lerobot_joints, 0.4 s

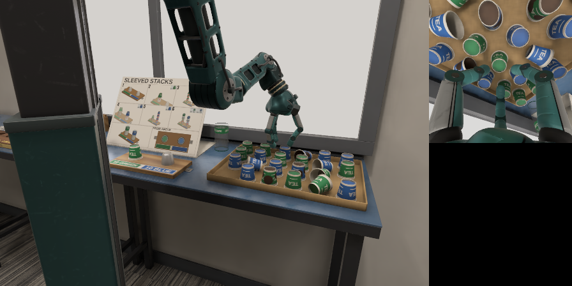R joints -37 15 91 -39 -94 -111, 442 188 89, 0 0 -100, -78 62 0, 46, tips 0 -31 152, 27 16 153, -27 15 152. Torso joints 745. Base. Camera -27 -532 356, 31 90 -31, 94 -33 -1
{"j1.pos": -37.1, "j2.pos": 15.2, "j3.pos": 91.2, "j4.pos": -38.6, "j5.pos": -93.5, "j6.pos": -111.3, "grip.pos": 31, "thumb_x.pos": 0.0, "thumb_y.pos": -31.3, "thumb_z.pos": 152.5, "index_x.pos": 27.1, "index_y.pos": 15.6, "index_z.pos": 152.9, "middle_x.pos": -26.8, "middle_y.pos": 15.5, "middle_z.pos": 152.0, "t1.pos": 744.9, "forward.pos": 0.0, "left.pos": 0.0, "turn_left.pos": 0.0}

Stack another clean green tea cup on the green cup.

{"j1.pos": -36.5, "j2.pos": 14.8, "j3.pos": 89.3, "j4.pos": -38.5, "j5.pos": -91.6, "j6.pos": -109.9, "grip.pos": 31, "thumb_x.pos": 0.0, "thumb_y.pos": -30.8, "thumb_z.pos": 152.4, "index_x.pos": 27.0, "index_y.pos": 15.6, "index_z.pos": 152.9, "middle_x.pos": -27.1, "middle_y.pos": 16.0, "middle_z.pos": 152.0, "t1.pos": 745.1, "forward.pos": 0.2, "left.pos": 0.0, "turn_left.pos": 0.0}
